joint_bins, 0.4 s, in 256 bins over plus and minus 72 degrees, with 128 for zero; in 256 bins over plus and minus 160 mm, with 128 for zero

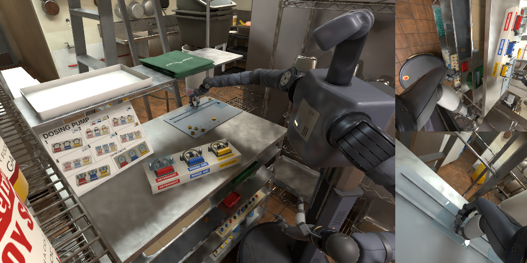R joints 23 73 -31 58 62 -42 30, 482 -734 37, 0 0 -100, 73 -69 0, 15, tips 15 30 125, 24 60 126, 6 61 125, -10 40 66, -22 39 59. L joints -53 23 28 138 91 -78 61, 193 176 102, -13 -99 -5, -51 3 86, 96, tips 15 12 123, 21 -106 124, 4 -106 125, -13 -107 122, -28 -104 102. Torso joints 780. Base. Camera 531 671 771, -4 -83 -56, -100 6 -1

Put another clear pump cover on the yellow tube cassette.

128 131 129 131 129 126 129 1 129 136 126 127 125 127 128 124 126 128 128 125 128 128 126 128 128 128 128 128 128 128 255 128 128 128 128 128 128 128 128 128 128 128 128 128 128 128 128 128 128 128
